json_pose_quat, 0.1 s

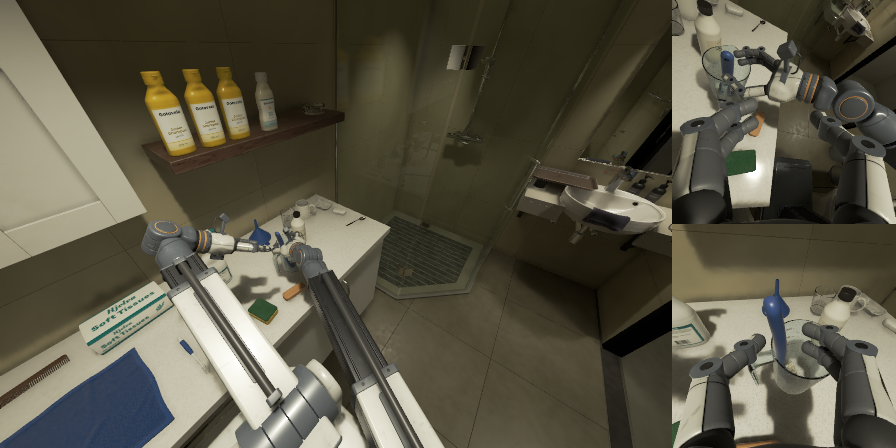R 409 635 1070, 26 88 -41, 96 -22 14, 40, tips 0 -29 145, 12 28 147, -12 28 146. L 268 560 1186, 79 -21 -58, 5 -92 39, 57, tips 0 38 146, 12 -37 147, -12 -37 146. Camera 27 57 1673, 61 50 -62, 63 -77 0
{"right": {"position": [0.409, 0.635, 1.070], "rotation": [0.291, -0.631, -0.552, -0.461], "gripper": 0.040, "thumb": [0.000, -0.029, 0.145], "index": [0.012, 0.028, 0.147], "middle": [-0.012, 0.028, 0.146]}, "left": {"position": [0.268, 0.560, 1.186], "rotation": [0.168, 0.883, 0.107, 0.424], "gripper": 0.057, "thumb": [0.000, 0.038, 0.146], "index": [0.012, -0.037, 0.147], "middle": [-0.012, -0.037, 0.146]}}

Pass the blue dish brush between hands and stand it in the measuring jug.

{"right": {"position": [0.400, 0.604, 1.085], "gripper": 0.056, "thumb": [0.000, -0.037, 0.145], "index": [0.012, 0.036, 0.147], "middle": [-0.012, 0.036, 0.146]}, "left": {"gripper": 0.058}}
